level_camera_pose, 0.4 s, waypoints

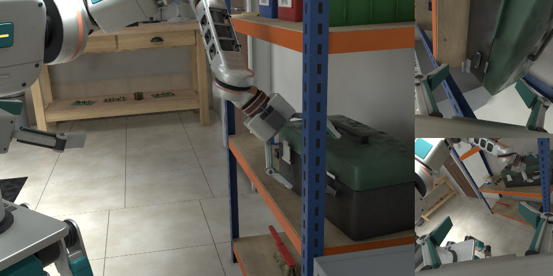R -282 202 778, 43 26 86, 82 27 -50, 144. L 225 384 1002, 68 73 -7, 73 -65 21, 144. Camera 551, -2 30 95, 100 5 0
R430550444543526586582527450144 L556596500568573493573435521144

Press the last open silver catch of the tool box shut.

R430550445543526586583527451144 L557596499568572491572434521144
